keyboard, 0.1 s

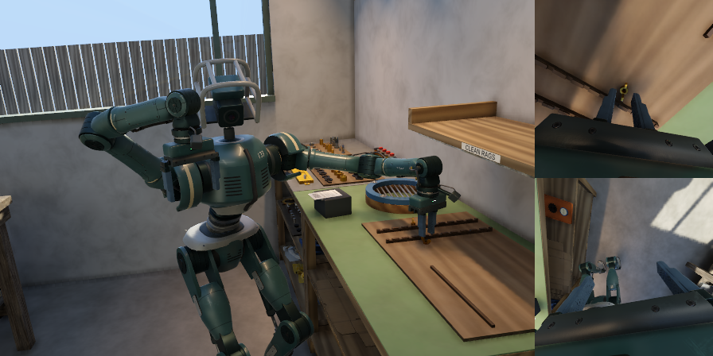R -197 308 980, 0 100 0, -80 0 -60, 110. L 461 571 1240, 1 100 0, -89 0 -46, 28. Base. Camera 623, -2 28 96, 100 7 0

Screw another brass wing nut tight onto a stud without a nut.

L> f6
